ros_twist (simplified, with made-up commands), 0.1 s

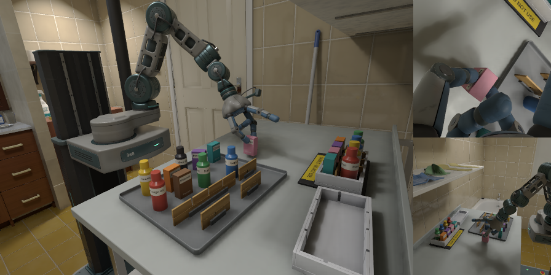R 463 282 75, 50 -8 -86, -13 -99 1, 20, tips 0 -21 158, 125 0 136, 0 19 158, 24 0 99. Base. Camera 808 -384 315, -60 74 -30, 79 61 -6

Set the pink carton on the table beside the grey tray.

twist: {linear: {x: 0.000, y: 0.004, z: -0.002}, angular: {x: 0.00, y: 0.00, z: 0.00}}
gripper: {position: 0.005}
thumb: {thumb_x: 0.000, thumb_y: 0.000, thumb_z: 0.000}
index: {index_x: 0.000, index_y: 0.000, index_z: 0.000}
middle: {middle_x: 0.000, middle_y: 0.000, middle_z: 0.000}
ring: {ring_x: 0.000, ring_y: 0.000, ring_z: 0.000}
cmd_vel: {linear: {x: 0.000, y: 0.000}, angular: {z: 0.00}}
